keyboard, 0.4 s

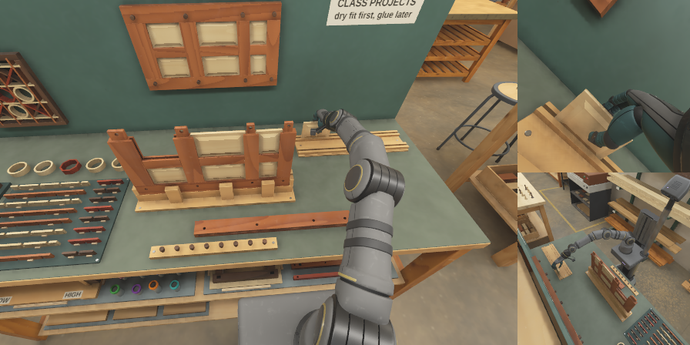R 231 572 756, -2 94 34, -7 -35 94, 28, tips 12 19 104, 20 59 105, 5 59 105. Base. Head -5 48. Camera 1493, 0 74 67, 100 0 0

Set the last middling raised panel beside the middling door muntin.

> x13 thumb 0 7 0 index 0 -6 0 middle 0 -5 0
